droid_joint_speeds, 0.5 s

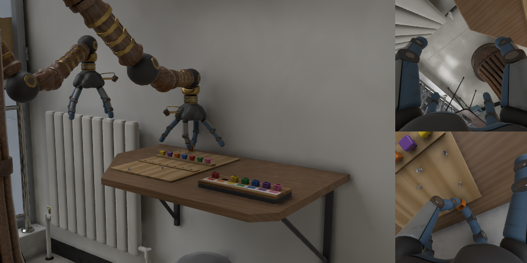R joints 22 40 -39 55 24 -88 3, 792 -291 38, 0 0 -100, 100 10 0, 12, tips 0 -16 179, 140 0 163, 0 16 179, -141 0 162. L joints -68 29 66 107 -29 -116 81, 592 85 175, 0 0 -100, 0 -100 0, 195, tips 0 110 179, 110 0 179, 0 -110 179, -110 0 179. Torso joints 519. Camera -939 -1260 432, 87 47 -17, 48 -88 0

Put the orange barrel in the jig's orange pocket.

[0.31, -0.16, -0.09, 0.54, -0.04, -0.33, -0.01, 1.00, 0.000, 0.000, 0.000, 0.000, 0.000, 0.000, 0.000, 0.000, 0.000, 0.007, 0.000, 0.006, 0.00, 0.00, 0.00, 0.00, 0.00, -0.01, 0.00, 0.00, 0.000, 0.000, 0.000, 0.000, 0.000, 0.000, 0.000, 0.000, 0.000, 0.000, 0.000, 0.000, -0.003]
